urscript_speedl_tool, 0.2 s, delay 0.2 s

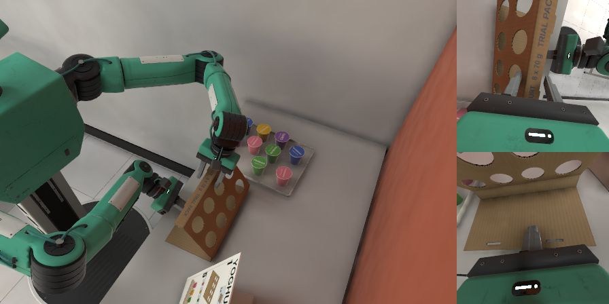R -125 964 559, 74 62 -26, -34 1 -94, 0. L -63 835 596, -32 94 -13, -88 -24 41, 49. Base. Camera 982, 0 77 64, 100 1 0

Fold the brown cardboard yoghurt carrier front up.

speedl(in_tool([0.000, 0.000, 0.000, 0.00, 0.00, 0.00]), a=5) # right
rq_move(255) # right
speedl(in_tool([-0.001, 0.006, 0.007, -0.06, 0.00, -0.01]), a=5) # left
rq_move(141) # left
set_base([0.000, 0.000, 0.00])
